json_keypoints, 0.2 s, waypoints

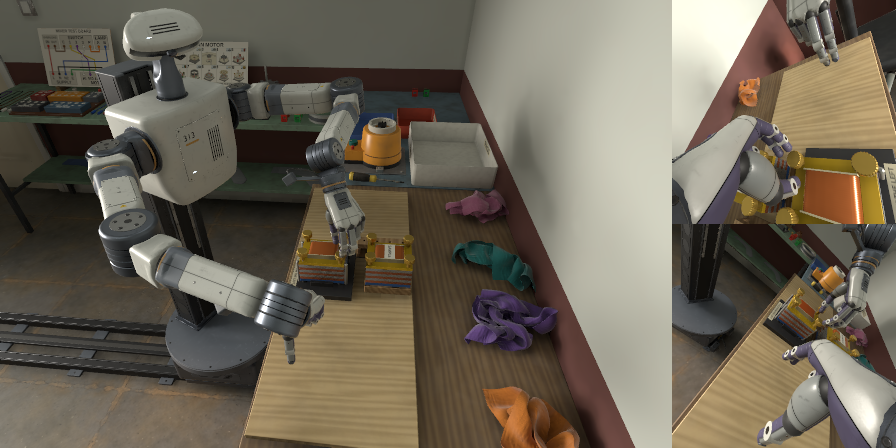R 628 -298 142, 0 1 -100, -41 91 1, 96, tips 15 -10 123, 24 103 125, 6 105 125, -10 40 66, -21 39 60. L 577 -34 150, 0 0 -100, -84 55 0, 34, tips 15 -22 124, 24 -71 126, 6 -71 125, -10 -41 66, -21 -40 59. Base. Camera 963 -698 807, -41 68 -61, 86 50 -2
{"right": {"points": [627.8, -298.7, 262.3, 651.3, -351.0, 142.0, 604.1, -245.0, 142.6], "thumb": [14.7, -10.4, 123.2], "index": [23.7, 102.8, 125.3], "middle": [6.3, 104.7, 125.3], "ring": [-9.7, 40.3, 65.9], "little": [-21.4, 38.8, 59.6]}, "left": {"points": [576.3, -33.4, 269.9, 553.9, -18.7, 149.8, 599.3, -48.4, 150.0], "thumb": [15.2, -22.0, 124.3], "index": [23.8, -71.1, 125.7], "middle": [6.3, -71.4, 125.1], "ring": [-10.1, -40.7, 66.2], "little": [-21.2, -39.6, 59.1]}, "base": [0.0, 0.0, 0.000]}

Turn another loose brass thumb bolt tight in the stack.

{"right": {"points": [627.6, -298.9, 262.4, 651.1, -351.2, 142.1, 603.9, -245.3, 142.7], "thumb": [14.8, -10.4, 123.2], "index": [23.7, 104.4, 125.3], "middle": [6.2, 104.4, 125.3], "ring": [-9.7, 40.4, 65.7], "little": [-21.2, 38.7, 59.6]}, "left": {"points": [566.8, -12.1, 272.3, 540.2, -18.3, 152.4, 592.9, -5.7, 152.3], "thumb": [14.7, -21.7, 124.3], "index": [23.8, -71.0, 125.8], "middle": [6.6, -71.8, 125.1], "ring": [-10.1, -40.7, 66.3], "little": [-21.6, -39.8, 58.2]}, "base": [0.0, 0.0, 0.001]}
